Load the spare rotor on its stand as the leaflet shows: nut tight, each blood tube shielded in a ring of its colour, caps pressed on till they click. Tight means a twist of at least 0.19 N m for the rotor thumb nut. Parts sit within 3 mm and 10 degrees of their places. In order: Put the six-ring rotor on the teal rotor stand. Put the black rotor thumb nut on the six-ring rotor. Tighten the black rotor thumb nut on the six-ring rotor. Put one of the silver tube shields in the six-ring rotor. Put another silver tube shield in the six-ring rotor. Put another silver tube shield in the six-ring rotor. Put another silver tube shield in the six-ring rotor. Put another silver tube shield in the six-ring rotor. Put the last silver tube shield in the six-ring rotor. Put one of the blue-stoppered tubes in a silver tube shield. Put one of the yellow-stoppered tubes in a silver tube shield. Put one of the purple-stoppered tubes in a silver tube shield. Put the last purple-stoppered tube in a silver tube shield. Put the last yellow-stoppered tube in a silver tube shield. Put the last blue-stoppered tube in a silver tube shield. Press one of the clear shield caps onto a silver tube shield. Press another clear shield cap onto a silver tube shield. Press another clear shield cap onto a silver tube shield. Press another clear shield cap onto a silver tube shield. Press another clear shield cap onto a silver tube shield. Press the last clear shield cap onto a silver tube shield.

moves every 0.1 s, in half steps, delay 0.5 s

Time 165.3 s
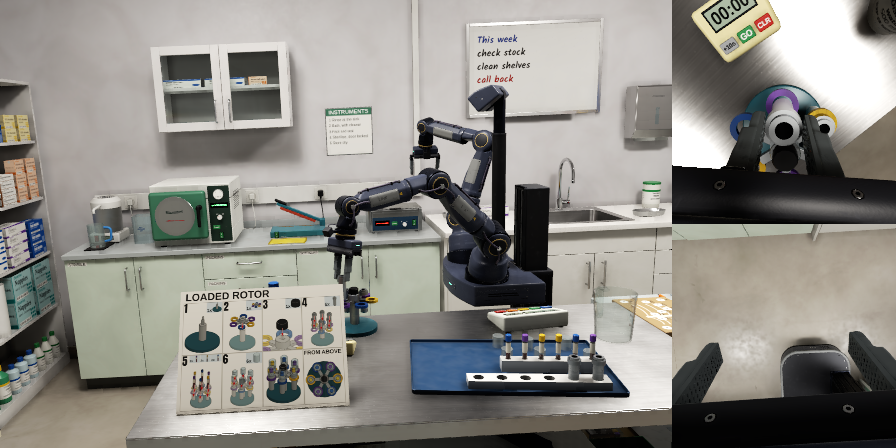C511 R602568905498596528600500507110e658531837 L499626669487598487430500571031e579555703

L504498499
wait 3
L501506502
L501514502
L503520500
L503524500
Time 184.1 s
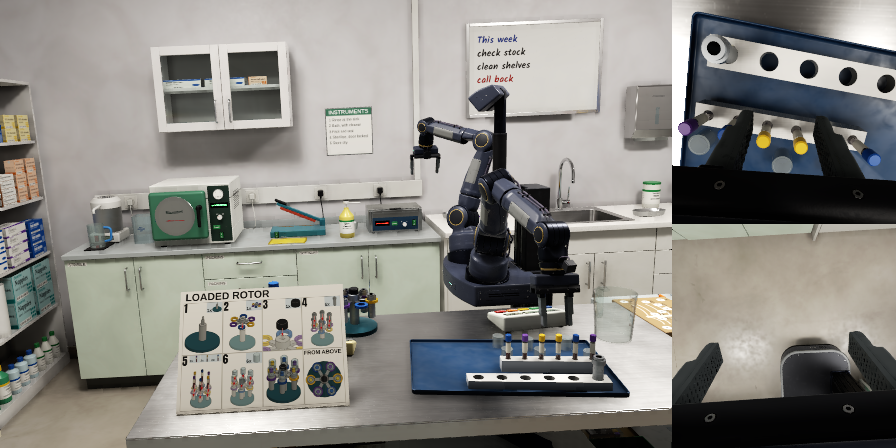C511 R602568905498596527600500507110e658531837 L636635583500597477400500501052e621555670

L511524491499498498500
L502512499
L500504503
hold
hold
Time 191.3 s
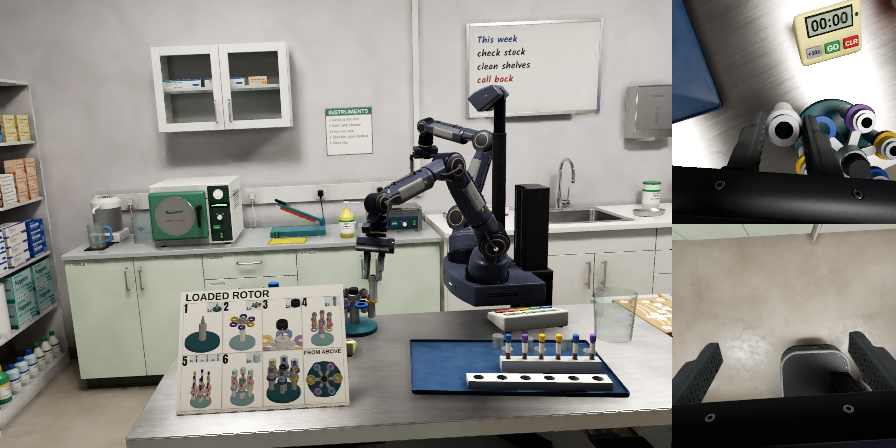C511 R602568905498596528600500507110e658531837 L521621656488597479413500549031e592542709

L503504500
hold
hold
hold
hold
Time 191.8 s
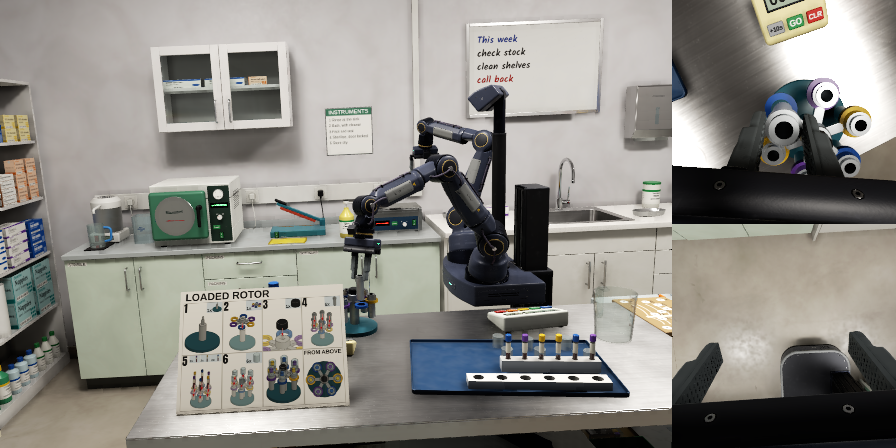C511 R602568906498596528600500507110e658531837 L513625667487597479415500553031e587544713

L504498499
L506498498
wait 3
L502508499
L502516499
L502520499
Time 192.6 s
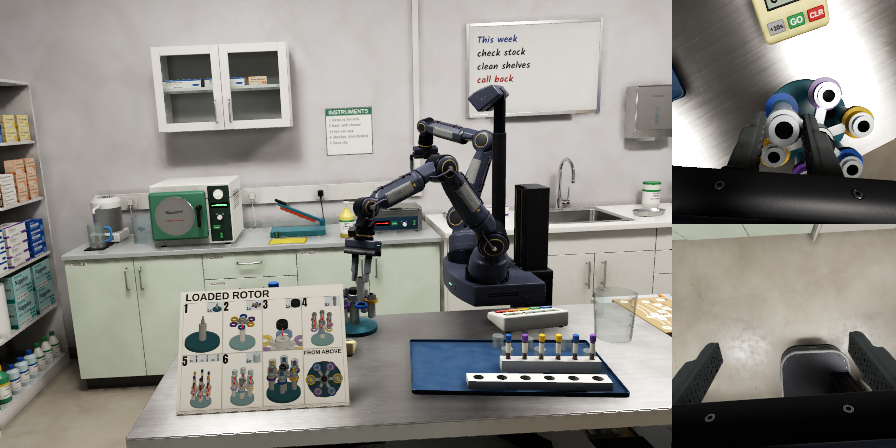C511 R602568905498596528600500507110e658531837 L513626667487597479415500553031e587544713

L500522500
L503536500
L504552502
L503560500
L500548500
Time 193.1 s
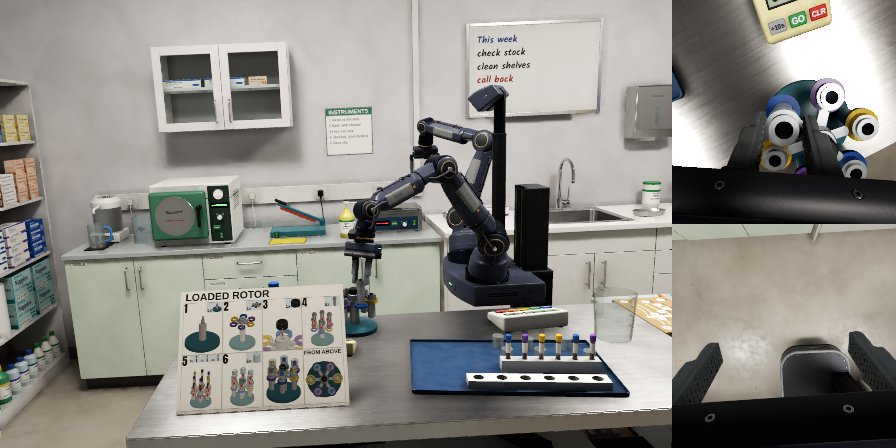C511 R602568905498596528600500507110e658531837 L513628667487597479415500553031e586545713

L503534500
L503520500
L503508500
hold
hold
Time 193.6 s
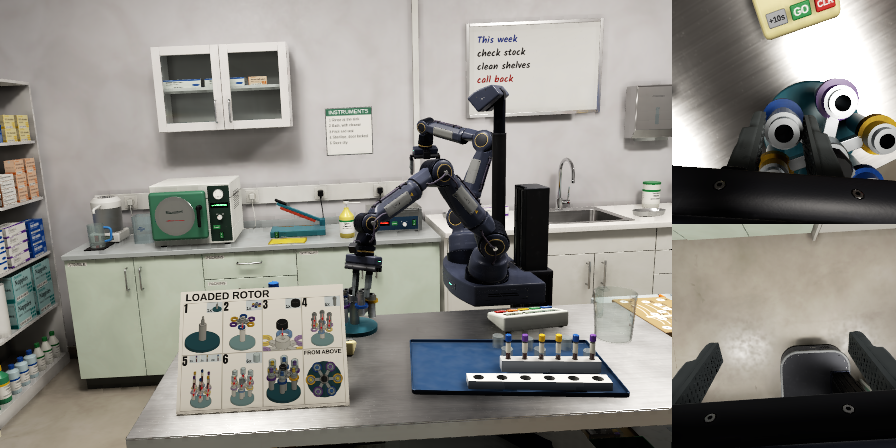C511 R602568905498596528600500507110e658531837 L513639667487597479415500553031e583548712

L503498500500500500513
hold
hold
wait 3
L500496500
L501478502
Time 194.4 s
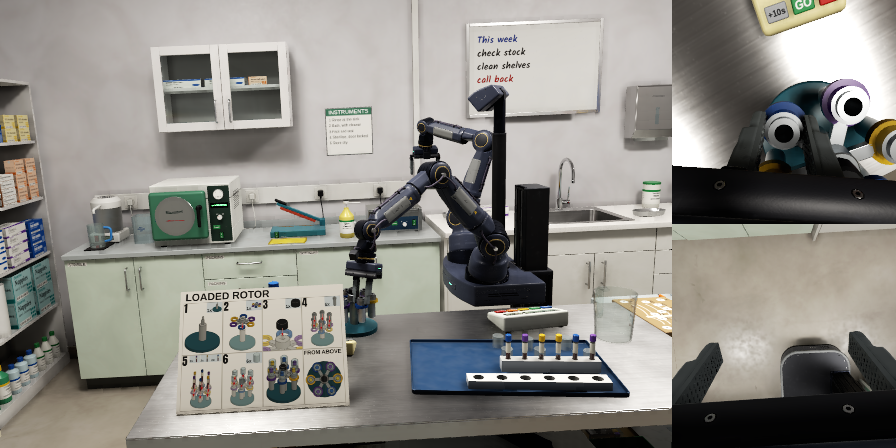C511 R602568905498596528600500507110e658531837 L513644667487597479415500553031e581549712

L504456499
L515434490500502500500
L527428480502502499492
L553446461504502499500
L576474447506504498500
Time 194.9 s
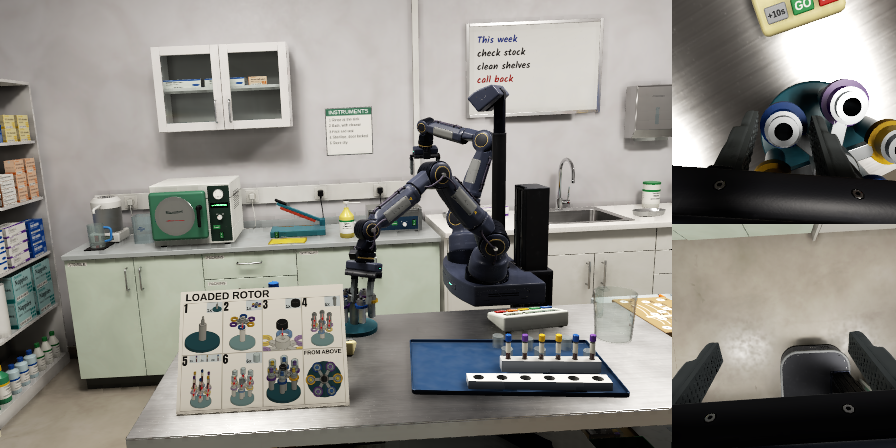C511 R602568905498596528600500507110e658531837 L513644667487597479415500553044e581549712

L588492437505504496500
L591500434506504495500
L591504434506504495500
L591502434505504496500
L594502434505504496500
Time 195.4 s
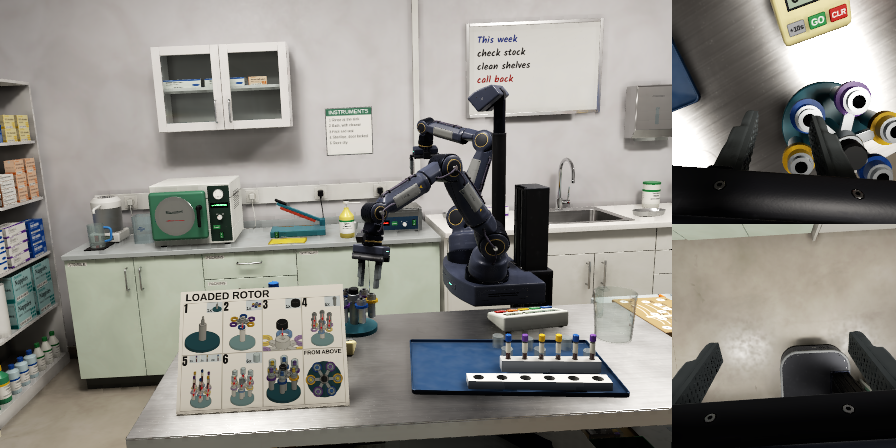C511 R602568906498596527600500507110e658531837 L522629660488597481416500554044e590543710

L592502433505504496500
L594502431505504496500
L592502433506504495500
L591502434505504496500
L592504436505504496500
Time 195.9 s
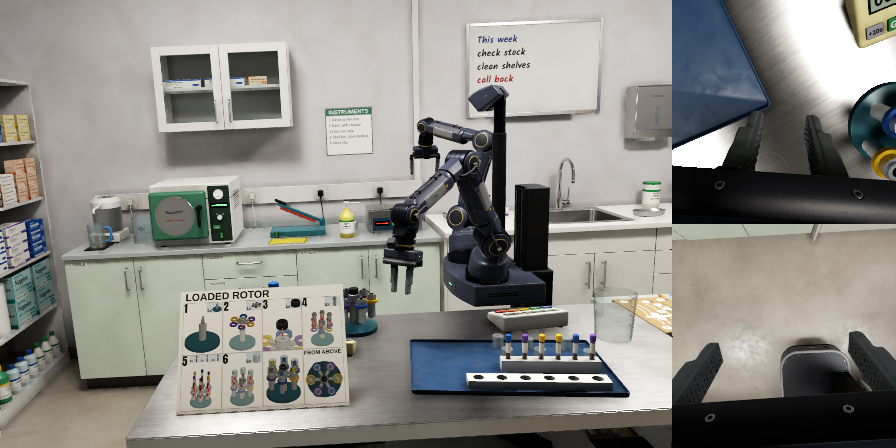C511 R602568905498596528600500507110e658531837 L543630644490599486418500558036e602540700

L594502434505502496500
L589502435505504496500
L592502433506504495500
L591504434506504495500
L591502434503504495500
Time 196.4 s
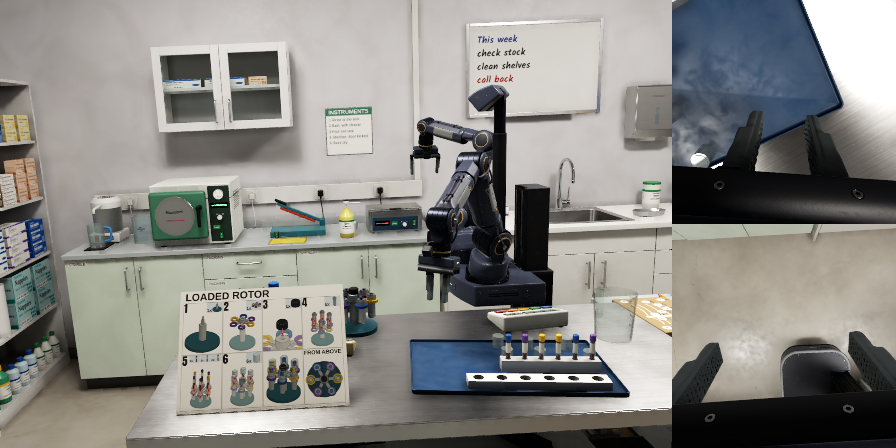C511 R602568905498596528600500507110e658531837 L570631624494599492421500561036e608541692

L588504439502504496500
L574512448503502497500
L556522461503502497500
L532528479
L515528493
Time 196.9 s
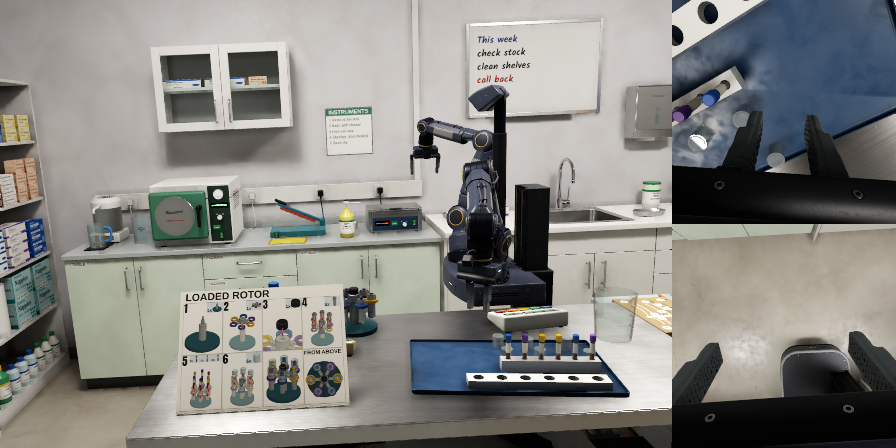C511 R602568905498596528600500507110e658531837 L594632605498600498423500564036e610548681

L503516500
hold
hold
hold
hold
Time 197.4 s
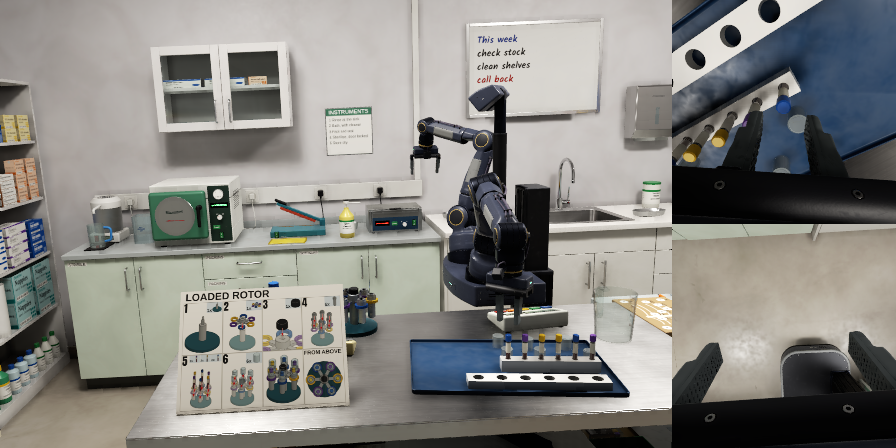C511 R602568905498596528600500507110e658531837 L609637594500600500425500566036e613558670

hold
L500498503
L498498504
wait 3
L501512502
L503526503e491510495
L503536503
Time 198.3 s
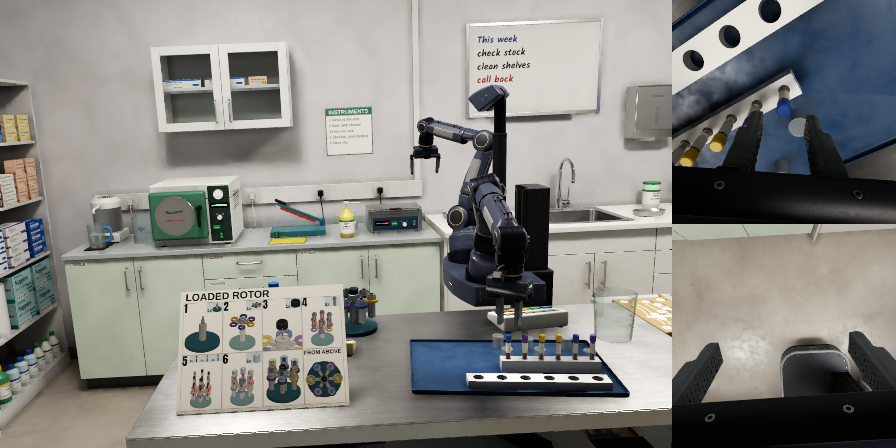C511 R602568905498596528600500507110e658531837 L609639595500600500425500566036e612558670

L501536502
L501530502
L501522502
L501510502
hold
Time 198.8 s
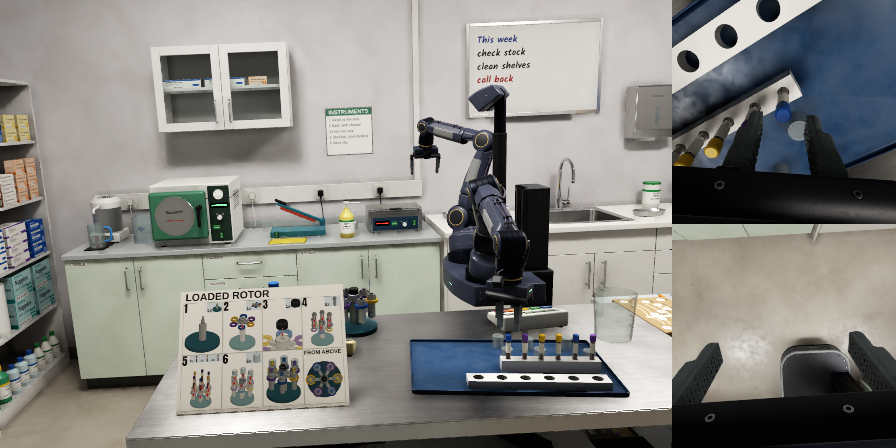C511 R602568905498596528600500507110e658531837 L609642595500600500425500566036e612559669

hold
L501498502500500500476
hold
hold
hold
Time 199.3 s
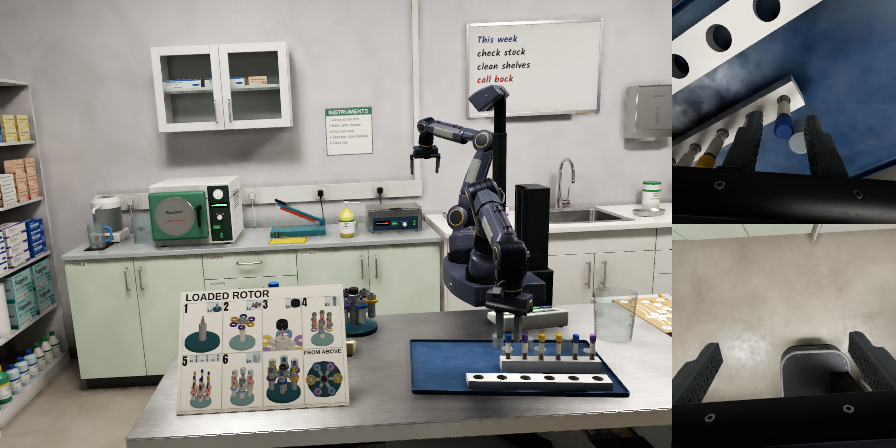C511 R602568905498596528600500507110e658531837 L609649595500600500425500566036e610562668

hold
hold
hold
L500498503500500500496
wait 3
L501476502
L501452502
L497424505
L489408512
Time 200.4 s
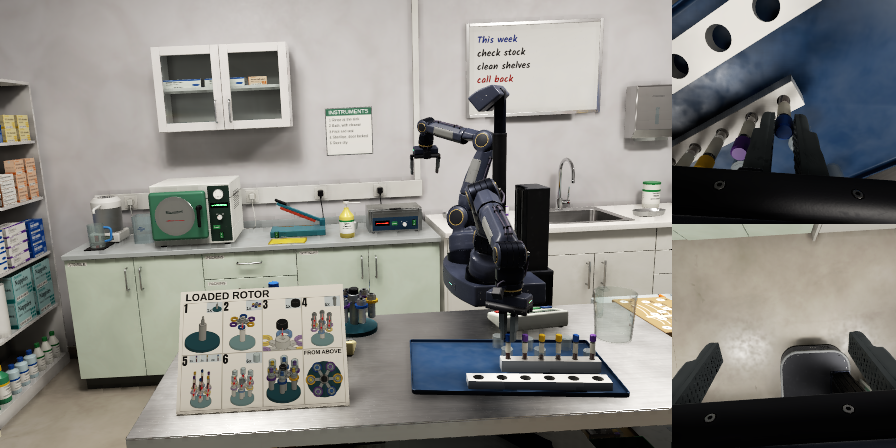C511 R602568905498596528600500507110e658531837 L609649595500600500425500566015e610562668

L470410530500504500500
L449430551500506500500
L432454565500508500500
L422470576502508499500
L419480578502510499500
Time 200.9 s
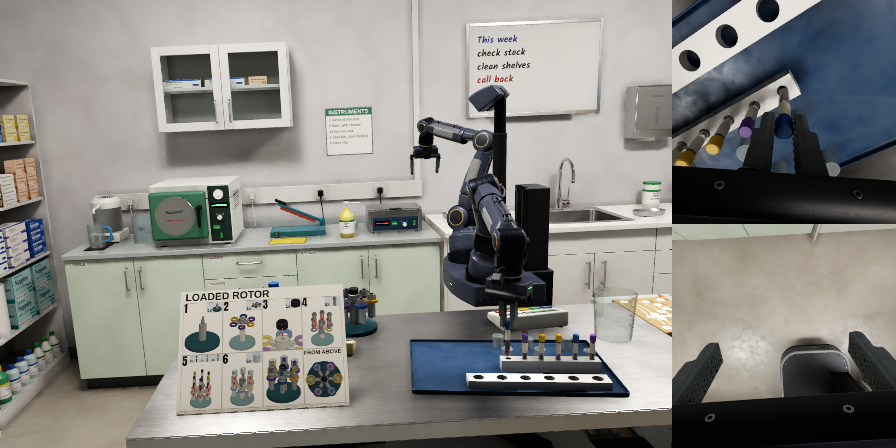C511 R602568905498596528600500507110e658531837 L608637595500600500425500566015e611559670

L420482575500510500500
L420484575501508502500
L420482575501508502500
L417482578500510500500
L418482577500510500500
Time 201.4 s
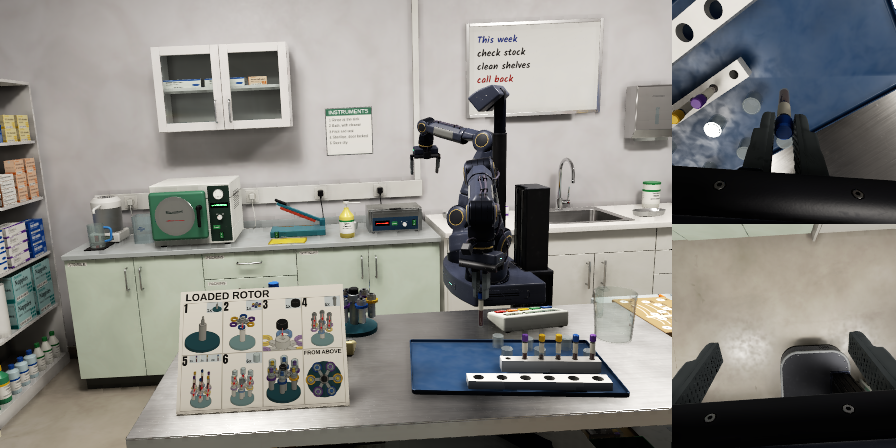C511 R602568905498596528600500507110e658531837 L594623609500600500428500570015e611546683

L420484575500508500500
L418482577501508502500
L418482580501510502500
L419482578500510500500
L418484577502508499500
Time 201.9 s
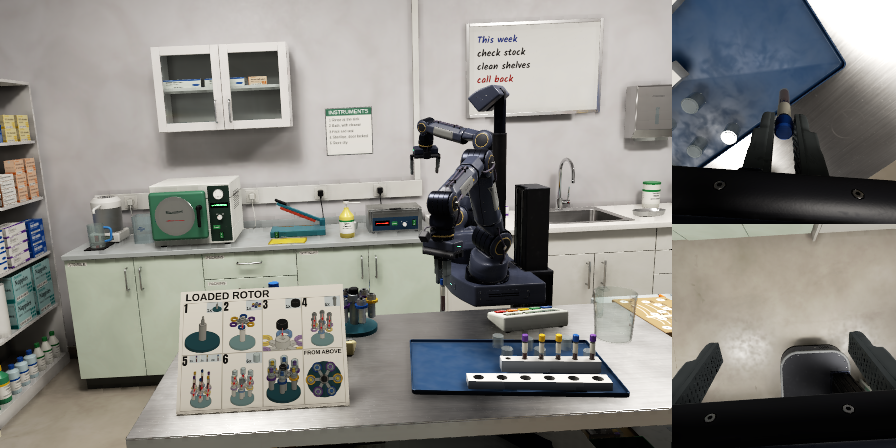C511 R602568905498596528600500507110e658531837 L570619631500600499435501576015e612539693

L418484577500508500500
L420484575500510500500
L418482577501510502500
L420482575501508502500e449514527
L420482575501508502500
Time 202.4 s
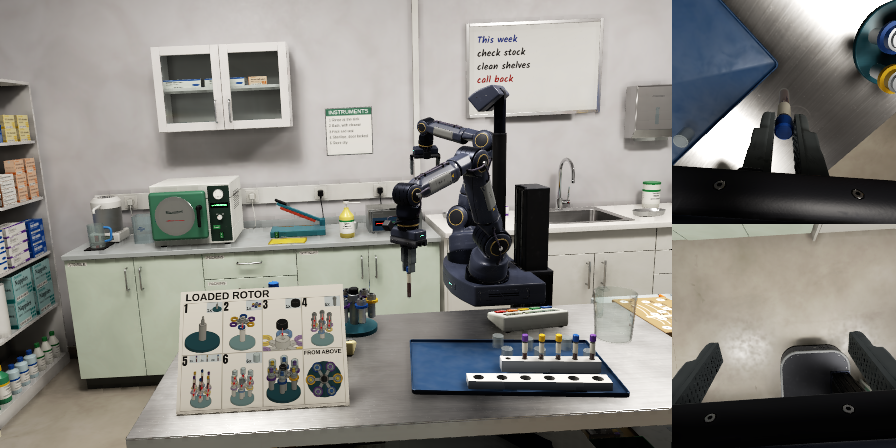C511 R602568905498596528600500507110e658531837 L548614652500600500442500581015e609538699

L421482574500510500500
L420484575500510500500
L424492572500508500500
L432504565501508502500
L451526547500506503500
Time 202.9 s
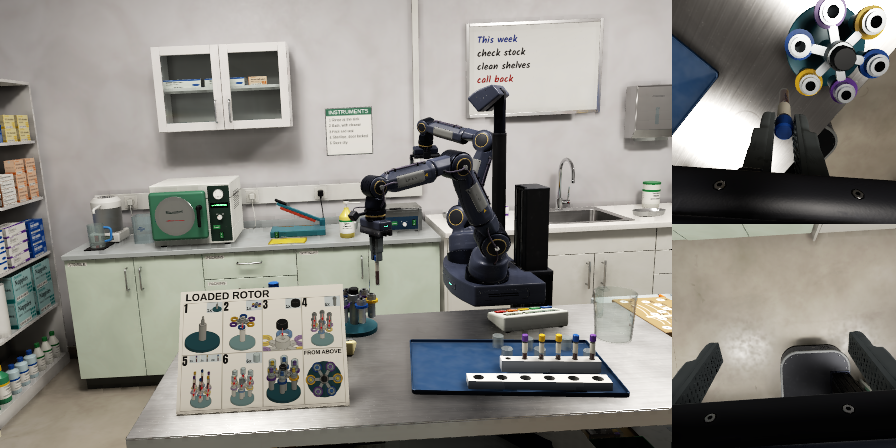C511 R602568905498596528600500507110e658531837 L527610671500600500448500585015e597541705

L470542530
L489542515500502500500
L498534504
L500518500
hold
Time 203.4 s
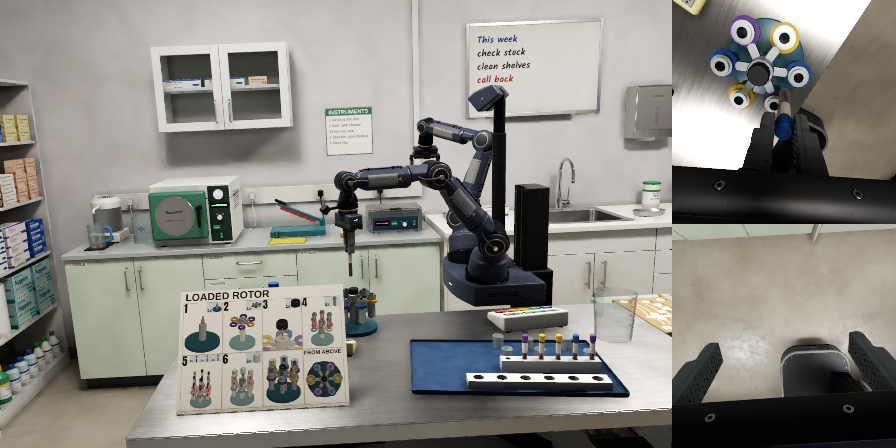C511 R602568906498596528600500507110e658531837 L505609691500600500456500590015e581549712

L503498500
hold
hold
hold
L503500497
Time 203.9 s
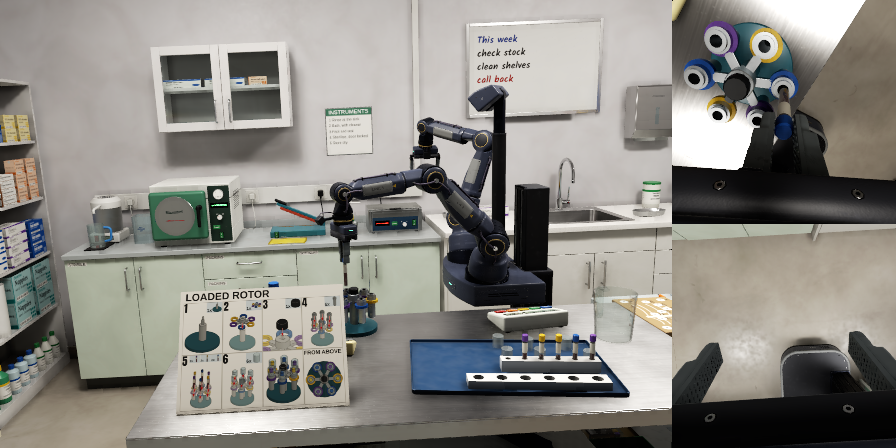C511 R602568905498596528600500507110e658531837 L502617694500600500457500590015e577552714

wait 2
L504498499
hold
L503498500
L503502500
L503510500
L502516499
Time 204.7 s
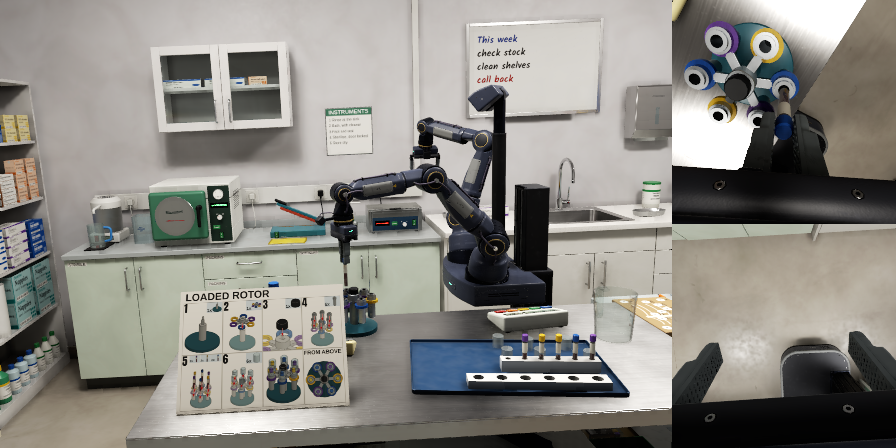C511 R602568906498596528600500507110e658531837 L502618694500600500457500590015e578552714

L502518499
L503524500
L503536500
L503546500
L503552500
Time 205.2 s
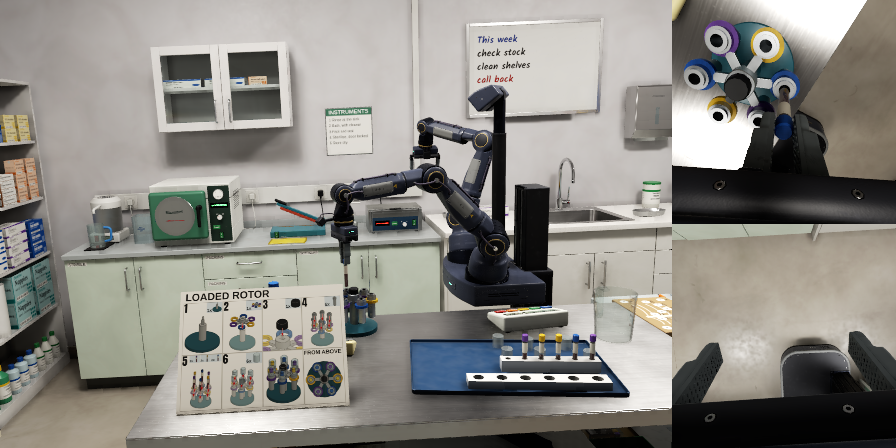C511 R602568906498596528600500507110e658531837 L502618694500600500457500590015e578552713

L503548500
L502540499
L502532499
L503524500
L503514500
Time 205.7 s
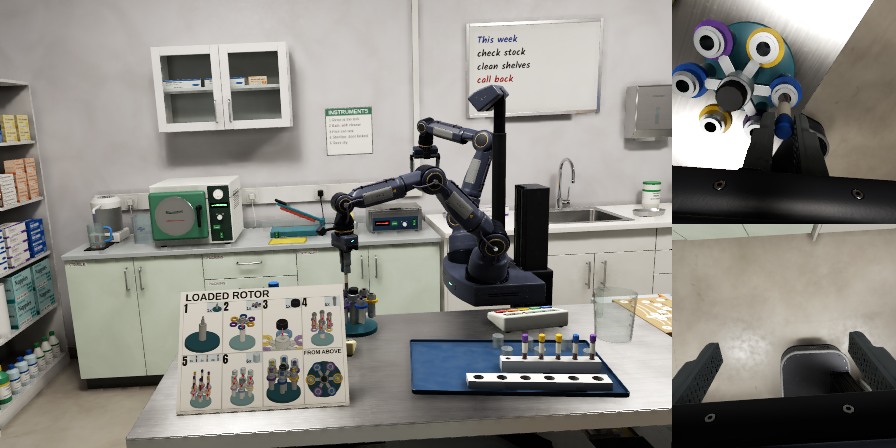C511 R602568906498596528600500507110e658531837 L502627694501600500457500590015e577553713

hold
hold
hold
L503500500501500502515
hold
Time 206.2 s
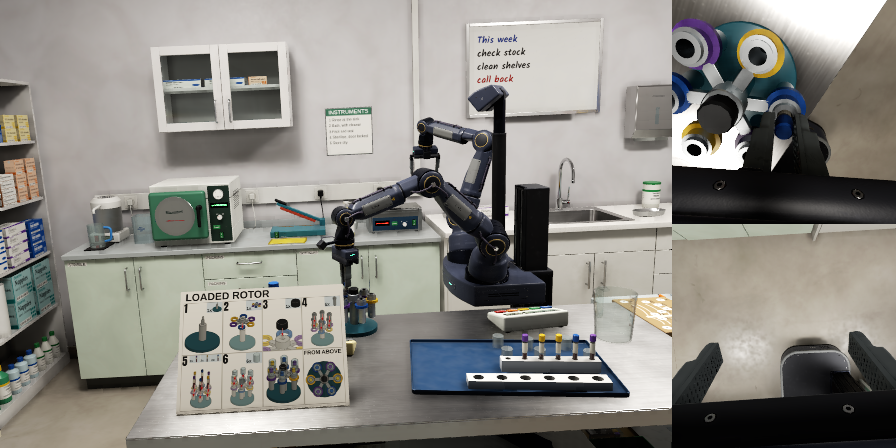C511 R602568905498596528600500507110e658531837 L503638694501600500457500590015e575555713

hold
hold
hold
L502498499
L502488499
L503468500
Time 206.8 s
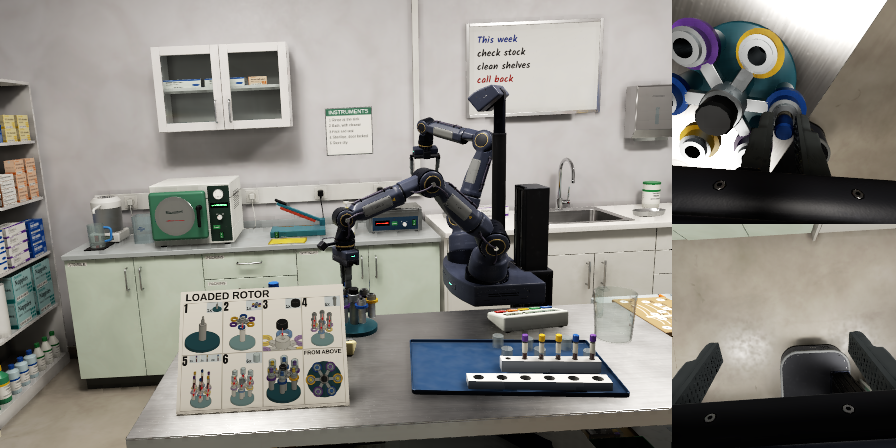C511 R602568906498596528600500507110e658531837 L503638694500600500457500590017e575555712

L507446496500498500500
L517430489500496500500
L536436472498492501506
L559458455498486501500
L577484443498482501500
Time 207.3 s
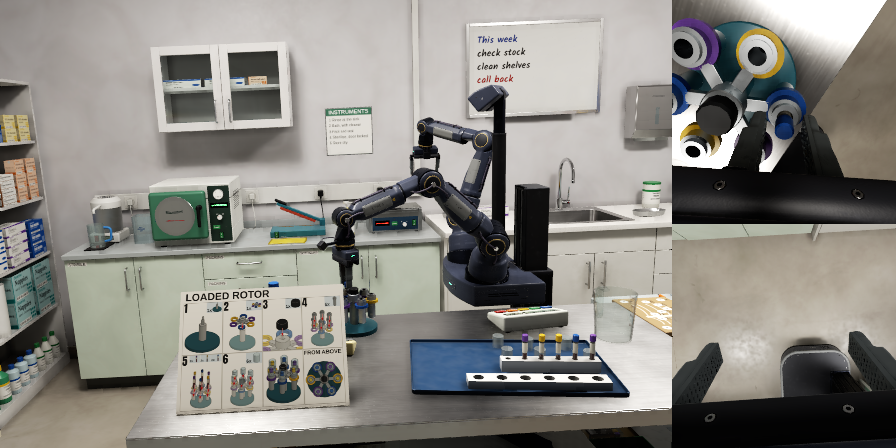C511 R602568905498596528600500507110e658531837 L503637694500600500457500590030e575555712

L585498434498480501500
L588504431500480500500
L590504430500478500500
L587504435498478501500
L590504432498478501500
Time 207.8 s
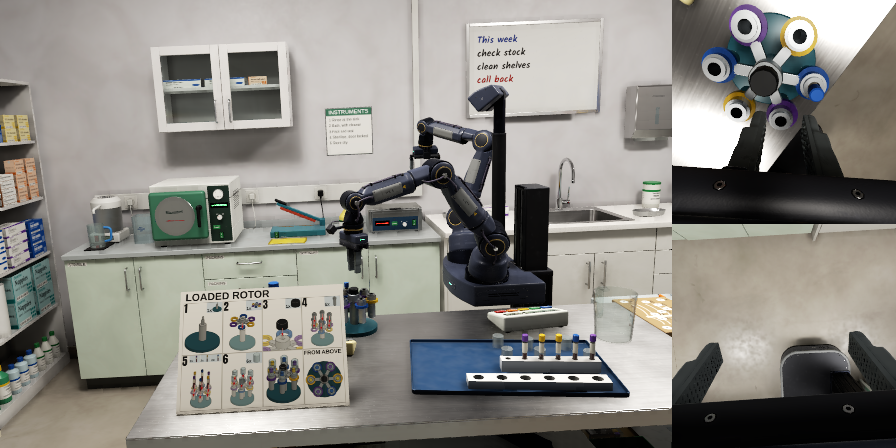C511 R602568906498596528600500507110e658531837 L512624687499600500450500586030e583548711

L591504431498480501500
L590506432498480501500
L590506432498478501500
L587504432498478501500
L587504432497480500500
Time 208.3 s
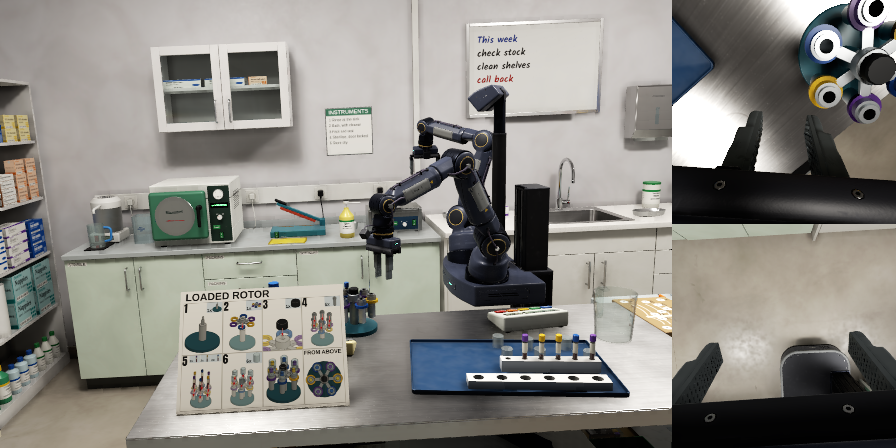C511 R602568905498596528600500507110e658531837 L535625668498600498433500575036e599540705

L588504434497480500500
L587504435498480501500
L588506434498478501500
L588506431497478500500
L588504431497480500500
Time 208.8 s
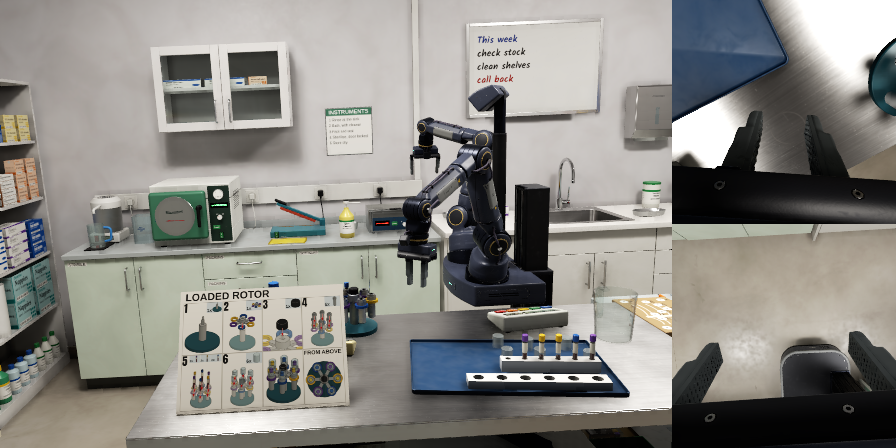C511 R602568905498596528600500507110e658531837 L558627649497600497420500560036e612536700

L588504434498480501500
L587504435498480501500
L588506434497478500500
L588506431496478501500
L587504432496480501500
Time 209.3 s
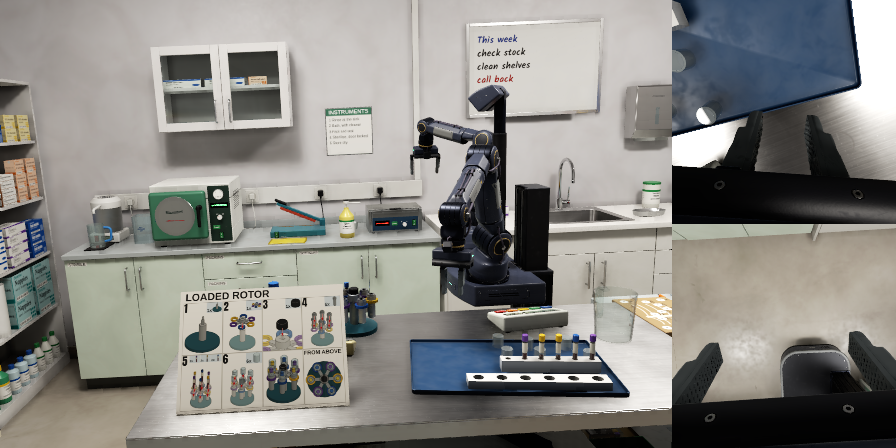C511 R602568905498596528600500507110e658531837 L582628630497600494410500543036e617536697

L590504432497478500500
L588506434497478500500
L587506435497480500500
L576510444497482500500
L561520454497486500500
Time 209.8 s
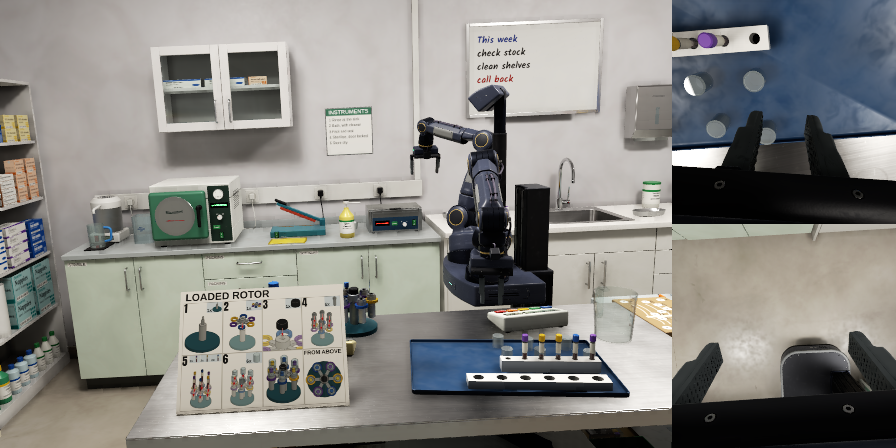C511 R602568905498596528600500507110e658531837 L605630612497600492403500525036e616540689

L538526471497490500500
L520528486
L506522498
hold
hold
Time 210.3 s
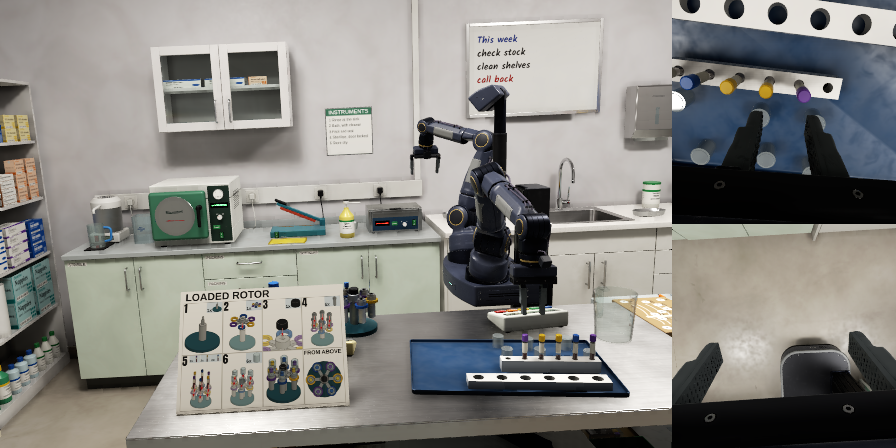C511 R602568905498596528600500507110e658531837 L627633595499600490400500507036e616550676

hold
hold
hold
L498498504
hold
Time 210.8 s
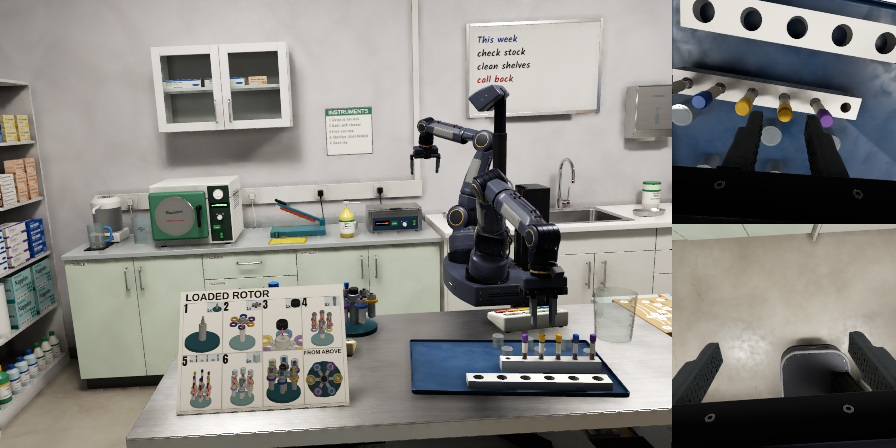C511 R602568905498596528600500507110e658531837 L630638592500599490400500504036e617555671

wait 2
L501512502e491508495
L500526503
L498536501
L500538503
L500532503
L500522503
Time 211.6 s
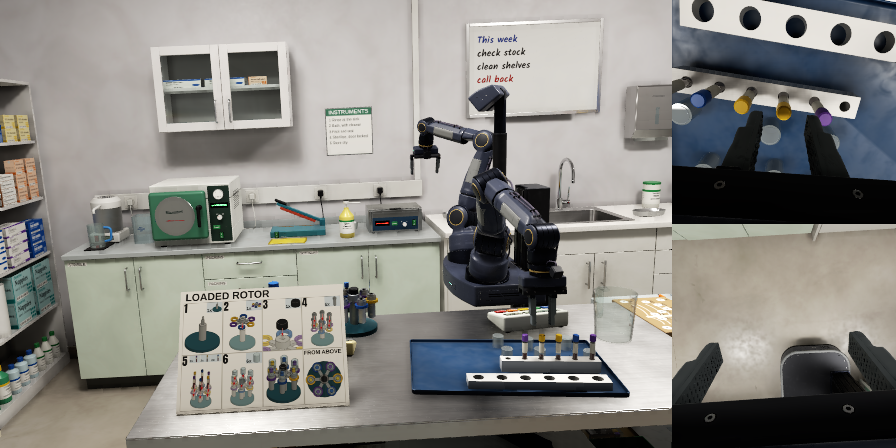C511 R602568905498596528600500507110e658531837 L630638592500599489400500504036e616555671

L501510502
hold
hold
L501498502500500500475
hold
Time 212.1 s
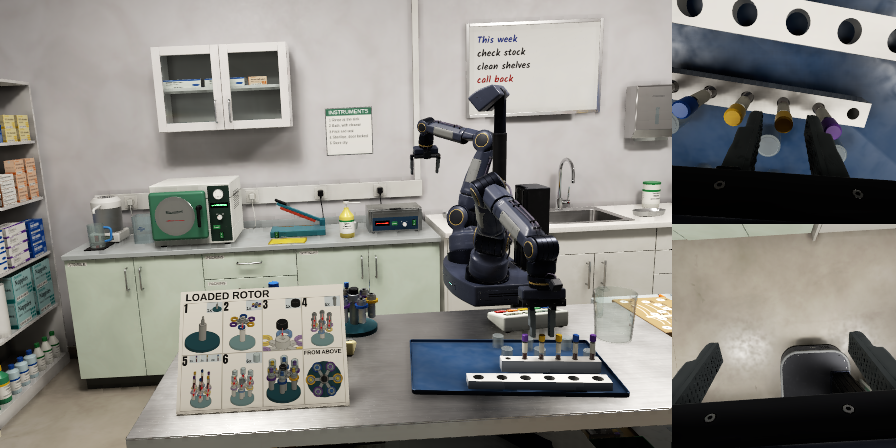C511 R602568905498596528600500507110e658531837 L630647592500599490400500504036e614558669

hold
hold
L500498503
hold
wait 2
L501478502
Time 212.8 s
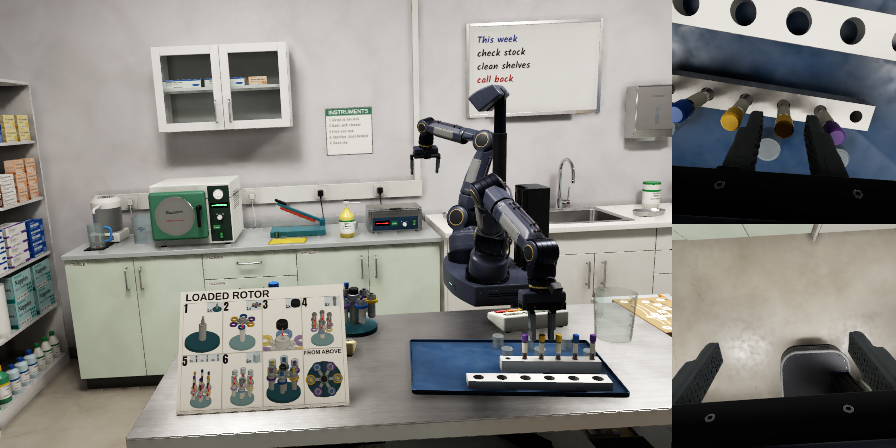C511 R602568905498596528600500507110e658531837 L630649592500599490400500504028e614559668

L500452503
L497424505
L492408512500502500500
L476412531500506500500
L459430553500510500500
L443454572500512500500
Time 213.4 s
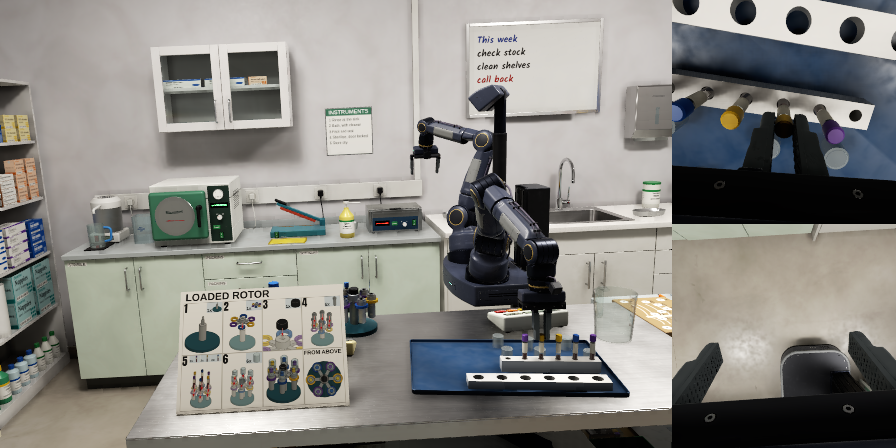C511 R602568905498596528600500507110e658531837 L630647592500599489400500504015e615558669

L432472584502514499500
L429484586502516499500
L428486582501516502500
L423486583501516502500
L422484578503516500500
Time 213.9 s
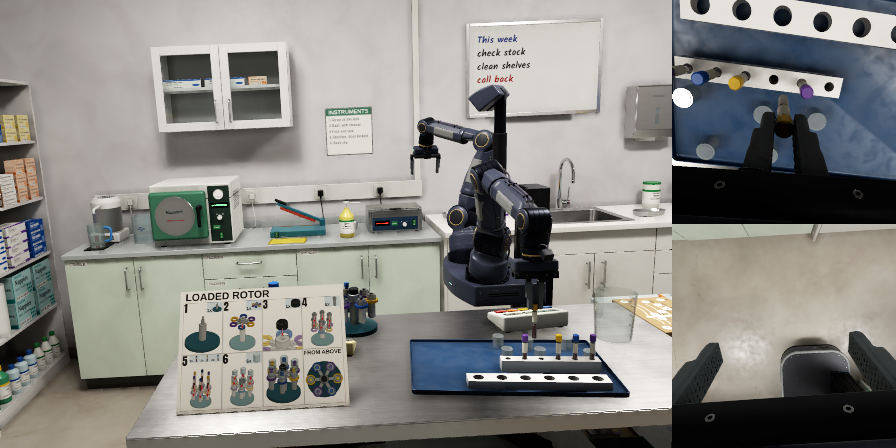C511 R602568905498596528600500507110e658531837 L625627598499599489400500508015e617547680

L416484574500518500500
L415486566500516500500
L411484565500516500500
L408484559501516502500
L403484555501518502500
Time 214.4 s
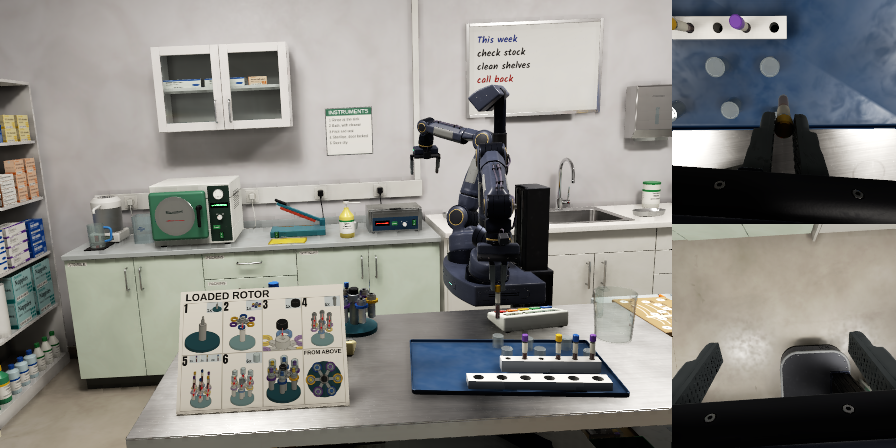C511 R602568905498596528600500507110e658531837 L606622620498599489402500522015e625534697

L400486552500516500500
L399486551500516500500
L402486548501516502500
L404484547501516502500
L404484547500516500500
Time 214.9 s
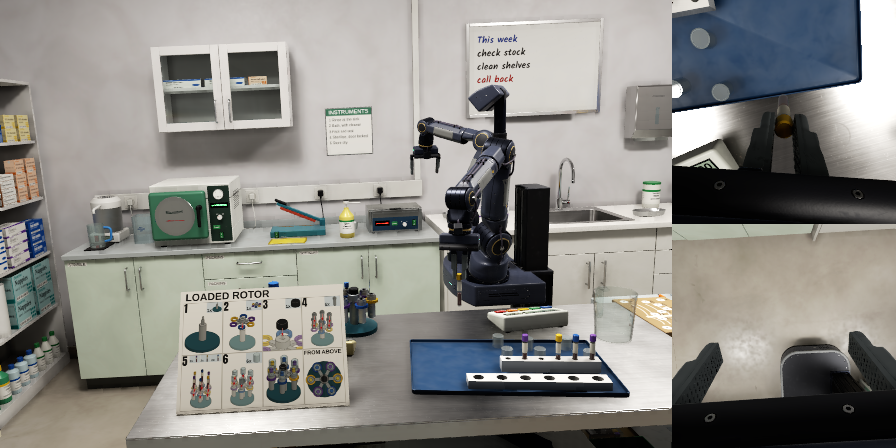C511 R602568905498596528600500507110e658531837 L585618637497599490406500535015e631532702

L404486547500516500500
L402486548500518500500
L402486548501518502500
L402484548501516502500
L402484548498516501500
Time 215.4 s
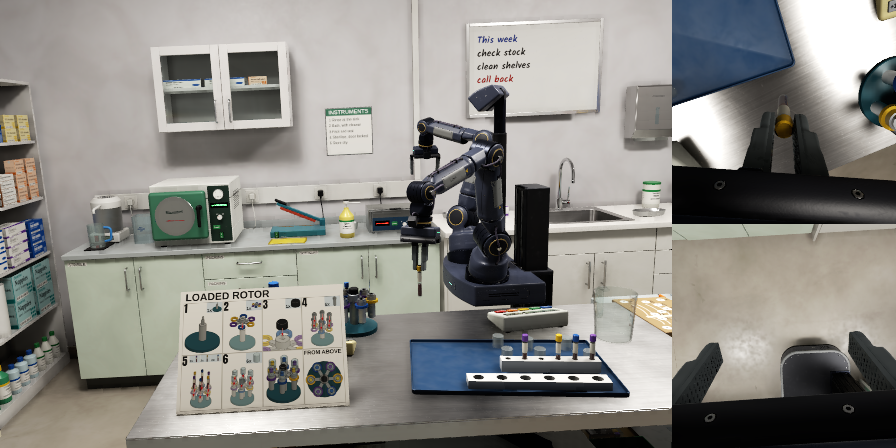C511 R602568905498596528600500507110e658531837 L558614651495599491413500549015e620534701

L401484550498516501500
L401486547500516500500
L402486546501516502500
L410496545501516502500
L421506540498514501500
